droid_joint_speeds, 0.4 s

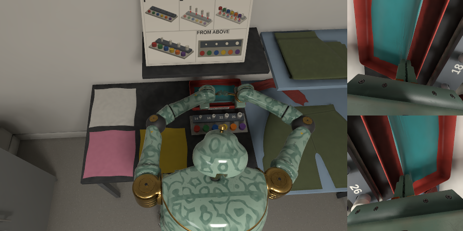R joints 102 45 -93 96 94 -86 -10, 642 -237 31, 35 -1 -94, 94 0 35, 2. L joints 94 -1 -80 67 88 -104 9, 643 -47 31, 34 -1 -94, -94 0 -34, 2. Torso joints 172. Base. Camera -40 157 1197, 46 -3 -89, -6 -100 0

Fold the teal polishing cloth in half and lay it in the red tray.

[0.00, 0.01, 0.00, 0.03, 0.00, -0.01, 0.02, 1.00, 0.00, 0.01, 0.00, 0.03, 0.01, -0.02, 0.03, 1.00, 0.000, 0.000, 0.000, 0.000]
